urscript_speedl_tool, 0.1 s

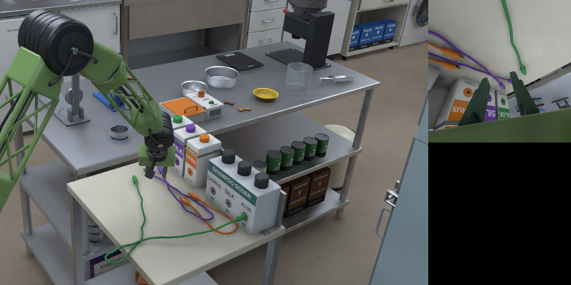R -105 971 1477, -3 91 41, -100 1 -9, 41. Base. Camera 1053, 4 49 87, 100 -9 0

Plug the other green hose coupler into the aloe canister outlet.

speedl(in_tool([-0.128, 0.177, 0.105, -0.24, 0.08, -0.45]), a=5)
rq_move(155)
set_base([0.000, 0.000, 0.00])
